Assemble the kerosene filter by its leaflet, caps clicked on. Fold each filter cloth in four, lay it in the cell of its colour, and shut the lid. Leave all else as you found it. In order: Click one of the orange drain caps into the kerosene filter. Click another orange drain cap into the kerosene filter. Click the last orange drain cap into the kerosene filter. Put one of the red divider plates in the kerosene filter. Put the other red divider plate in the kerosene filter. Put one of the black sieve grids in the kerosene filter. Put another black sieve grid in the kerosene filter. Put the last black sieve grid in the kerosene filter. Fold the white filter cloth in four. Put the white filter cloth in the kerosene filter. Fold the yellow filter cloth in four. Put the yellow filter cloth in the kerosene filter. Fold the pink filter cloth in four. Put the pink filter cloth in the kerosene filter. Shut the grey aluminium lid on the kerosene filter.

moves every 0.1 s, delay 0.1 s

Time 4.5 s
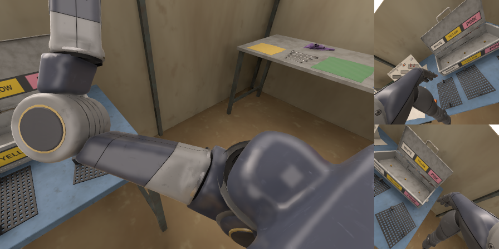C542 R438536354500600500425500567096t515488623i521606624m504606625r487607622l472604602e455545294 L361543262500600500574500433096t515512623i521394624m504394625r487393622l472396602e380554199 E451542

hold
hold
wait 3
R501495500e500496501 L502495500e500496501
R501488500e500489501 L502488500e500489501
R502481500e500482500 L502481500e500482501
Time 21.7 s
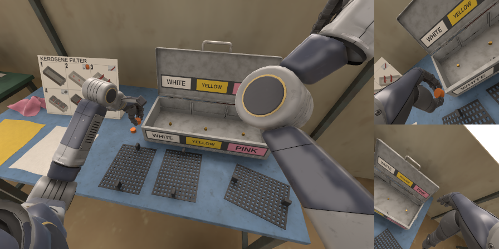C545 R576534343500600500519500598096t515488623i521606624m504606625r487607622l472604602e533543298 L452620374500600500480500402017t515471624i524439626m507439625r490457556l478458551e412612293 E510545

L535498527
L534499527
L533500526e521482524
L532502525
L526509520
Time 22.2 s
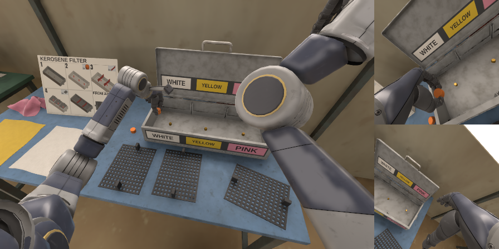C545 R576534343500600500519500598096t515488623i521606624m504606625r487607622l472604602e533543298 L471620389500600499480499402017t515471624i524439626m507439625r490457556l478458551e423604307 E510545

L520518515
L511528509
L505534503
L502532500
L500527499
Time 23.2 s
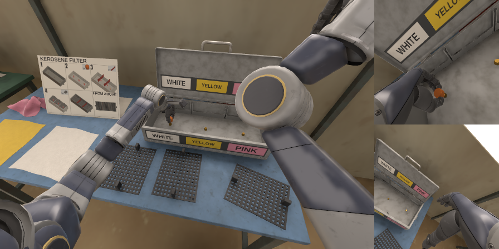C545 R576534343500600500519500598096t515488623i521606624m504606625r487607622l472604602e533543298 L480642397500600500480500402017t515471624i524439626m507439625r490457556l478458551e432608307 E510545

L500501499
L499503499500500498500
L499506500500500496500
L498508501501499496500e497502498
L499507500501500496500
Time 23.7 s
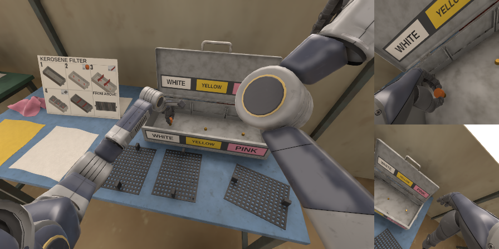C545 R576534343500600500519500598096t515488623i521606624m504606625r487607622l472604602e533543298 L480644397504600500480501402017t515471624i524439626m507439625r490457556l478458551e431609306 E510545

L499504500500500497500
hold
hold
hold
Lt504466485i497518492m498515493
L500500499t505465484i497519492m498516493
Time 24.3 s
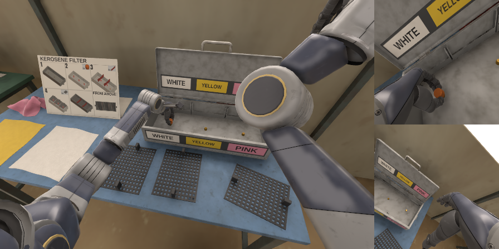C545 R576534343500600500519500598096t515488623i521606624m504606625r487607622l472604602e533543298 L480646397507600500481501402017t515471624i524439626m507439625r490457556l478458551e430609305 E510545

L500501499500500499500i497520492
L500502498500500498500t504466485m501516492
L500503498
L500504499
L501504499
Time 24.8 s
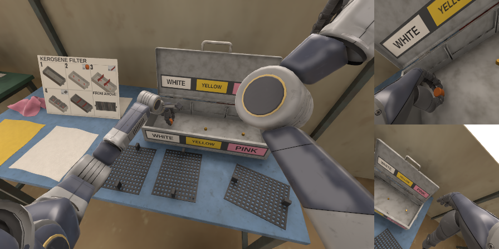C545 R576534343500600500519500598096t515488623i521606624m504606625r487607622l472604602e533543298 L480647397509600500481502402014t517469624i527440625m506439625r490457556l478458551e430610305 E510545

L501504499
L501505499
L501504499
L501503499501500500500
L501503499
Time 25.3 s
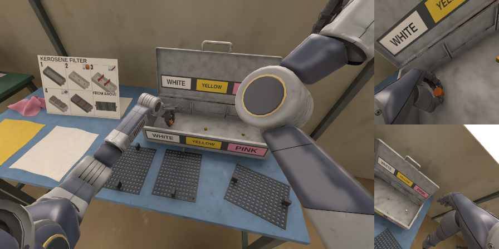C545 R576534343500600500519500598096t515488623i521606624m504606625r487607622l472604602e533543298 L480649397509600500481502402014t516469624i527441625m507439625r490457556l478458551e431611304 E510545

L501504499
hold
hold
hold
L501505499
hold
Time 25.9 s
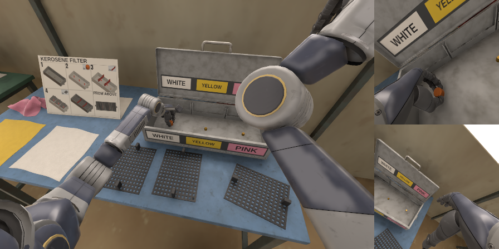C545 R576534344500600500519500598096t515488623i521606624m504606625r487607622l472604602e533543299 L480649398509600501481503402014t516469624i527441625m507439625r490457556l478458551e431611305 E510545

L501506499
L501507499
L501508499
hold
L501508499
Li494519492
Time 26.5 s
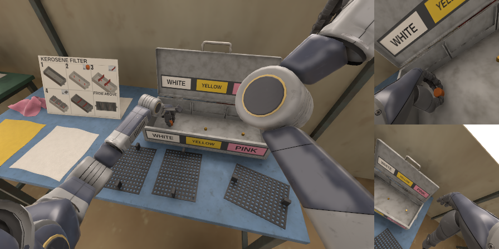C545 R576534344500600500519500598096t515488623i521606624m504606625r487607622l472604602e533543299 L480650398509600502480503402014t516470624i527441625m507439625r490457556l478458551e431611305 E510545

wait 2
L500508499
L500509499
L500510499
L501511499
L501512499
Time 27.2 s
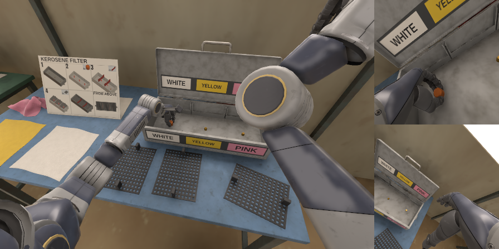C545 R576534344500600500519500598096t515488623i521606624m504606625r487607622l472604602e533543299 L480650399509600502480504402014t516470624i527442625m507440625r490457556l478458551e431611305 E510545

L500513498i494515493m499516492
hold
L501513498
L501513498
hold
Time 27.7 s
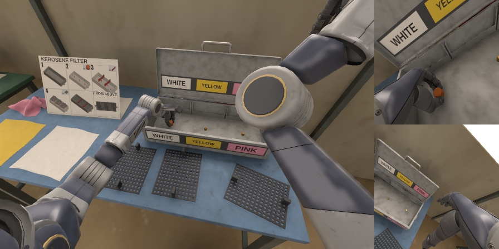C545 R576534344500600500519500598096t515488623i521606624m504606625r487607622l472604602e533543300 L480650399509600502480504402015t516471624i526441625m507440624r490457556l478458551e431612305 E510545

hold
L501512498
L501510498
L501508498
L501505498
L501502498
L501500498
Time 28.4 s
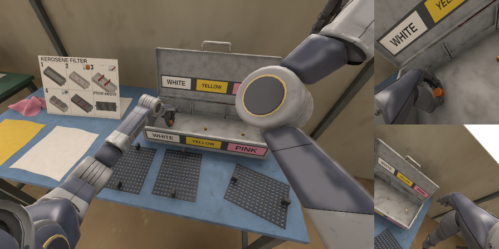C545 R576534344500600500519500598096t515488623i521606624m504606625r487607622l472604602e533543299 L480650398509600501480503402015t516470624i526441625m507439624r490457556l478458551e431611305 E510545

L501499499
L501499499
hold
L501499499
Li495517493m498518491
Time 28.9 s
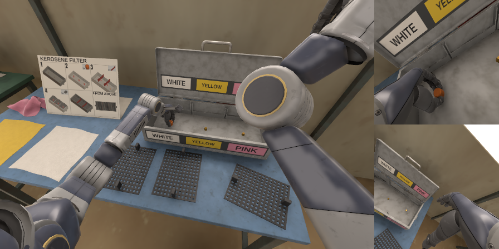C545 R576534343500600500519500598096t515488623i521606624m504606625r487607622l472604602e533543298 L480649398508600501481502402015t515470624i526441625m508439625r490457556l478458551e431611304 E510545

hold
Lt504468487i495515494m498516492
L500499499t503476492i496512496m498513494r500499499
Lt503483495i497509497m498510496
L500498499t502487497i498507498m499508497
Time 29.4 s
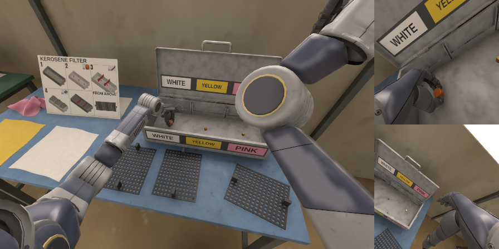C545 R576534343500600500519500598096t515488623i521606624m504606625r487607622l472604602e533543298 L480649398509600501480502402015t515470624i525440625m507439625r490457556l478458551e431611304 E510545

Lt501489497i498506498m500506497
L500497499t500491498i499505499m500505498
L500497499t500492498i499504498m500504498
L500497499t499494499i499504499m500503499r500500501l501500501
Lt499494499r500501502l501501502
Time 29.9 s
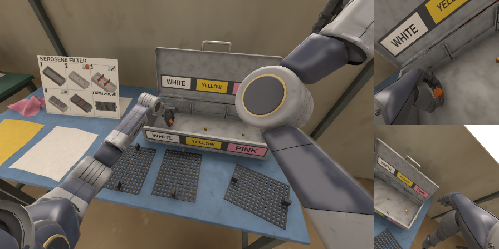C545 R576534343500600500519500598096t515488623i521606624m504606625r487607622l472604602e533543298 L480648397509600501481502402017t516471624i525440626m506439625r490457555l478458551e431611304 E510545

L501498499t499495499i499503499r500501502
Lr500501502l500501502
Lr500501502
Lt499495499m500502499l500501502
Lr500500502
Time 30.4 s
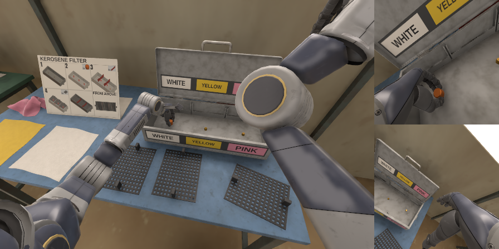C545 R576534343500600500519500598096t515488623i521606624m504606625r487607622l472604602e533543298 L480648398509600501481502402017t515472625i525439625m506439625r490458559l478459553e431611304 E510545

Lt499496499l501500501
Lt500494498m501504498r500500501l501500501
L500499498t501489498i498505499m500506498l501500500
L500498498t501485496i498507498m500508497r500500498l500499498
L500496499i498508498
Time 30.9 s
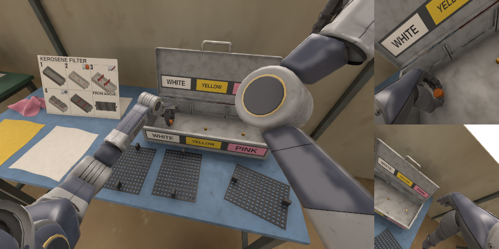C545 R576534343500600500519500598096t515488623i521606624m504606625r487607622l472604602e533543298 L480648397509600501481502402017t515472624i525440625m506439625r490459561l479460555e431611304 E510545

L500495499r500499497l500499498
L500494499l500499498
L500494499i498508497r500499498
L500498499
L500503499
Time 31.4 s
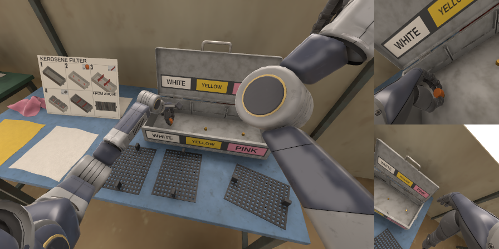C545 R576534343500600500519500598096t515488623i521606624m504606625r487607622l472604602e533543298 L480646397509600501481502402016t515471624i525440626m506439625r490458557l478458552e431610305 E510545

L500506499
L501506498
L501504498
L500503499
L500502499
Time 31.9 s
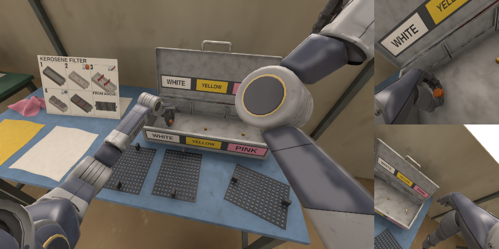C545 R576534343500600500519500598096t515488623i521606624m504606625r487607622l472604602e533543298 L480648397509600501481502402016t515471624i524440626m506439625r490457557l478458551e431611304 E510545

hold
L500500499
hold
hold
hold
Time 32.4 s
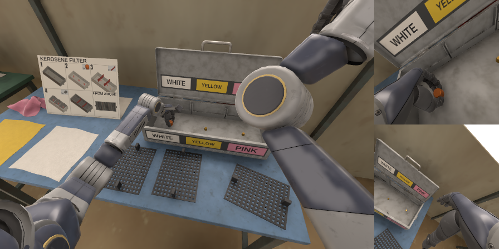C545 R576534343500600500519500598096t515488623i521606624m504606625r487607622l472604602e533543298 L480649397509600501481502402016t515471624i524440625m506439625r490457557l478458551e431612304 E510545

Lt499486496r500499499
hold
L499499499
hold
hold
Lt500493498i499504499m500504498
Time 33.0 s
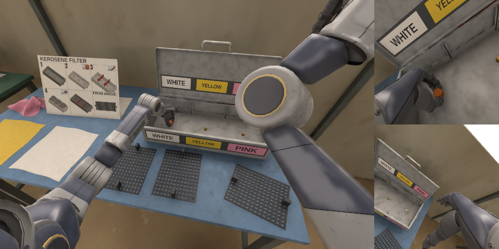C545 R576534343500600500519500598096t515488623i521606624m504606625r487607622l472604602e533543298 L480649397509600501481502402016t514471624i524440625m506439625r490456556l478458551e431612304 E510545

Lt500499500i500501500m500501500
Lt500501500i500498500m500498500
Lt500502500i500497500m500497500
L500500499t499504500i500496500m500496500
Lt500506500i500491500m500492500r500501502l500501501
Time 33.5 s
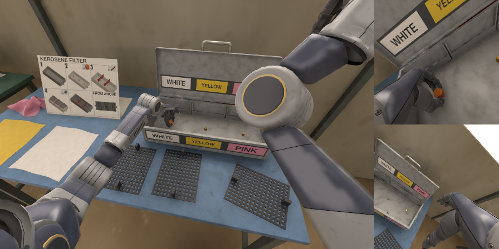C545 R576534343500600500519500598096t515488623i521606624m504606625r487607622l472604602e533543298 L479649397509600501481502402021t515474625i525437626m506437625r490456556l478458551e431612304 E510545

Lt500504500i499493500r500502506l500500503
Lt500501500r500501504l500501504
Lm501499500r500503504
Lr500502504l501503504
Lr500501505l501502503
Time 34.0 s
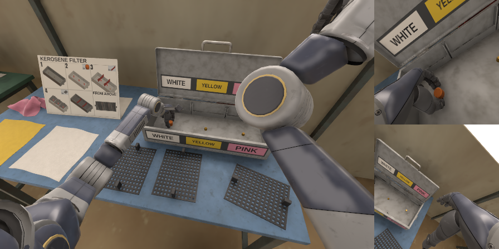C545 R576534343500600500519500598096t515488623i521606624m504606625r487607622l472604602e533543298 L479649397509600501481502402033t515477625i524429626m506429625r490459561l478459555e431612304 E510545

Ll501501503
L500498499
L500497498500500501500l500500502
L501494498500500502500l500500501
L501490498500500503500
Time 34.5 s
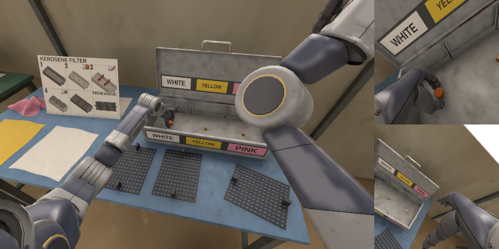C545 R576534343500600500519500598096t515488623i521606624m504606625r487607622l472604602e533543298 L479649397508600500481502402032t515477625i524429626m507430625r490460566l479461559e431611304 E510545

L501488498500500504500
L501489497500500505500
L501491497500500504500
L501493498500500503500
L501496499
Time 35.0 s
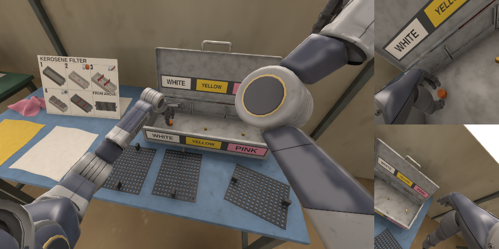C545 R576534343500600500519500598096t515488623i521606624m504606625r487607622l472604602e533543298 L479644397501600501481501402032t515477625i524429626m507430625r490460566l479461560e431609306 E510545

L501498499
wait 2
Lt500494500i500507500m500505500
hold
Lt500494500i500507500m500505500
Lt500495500i500507500m500505500
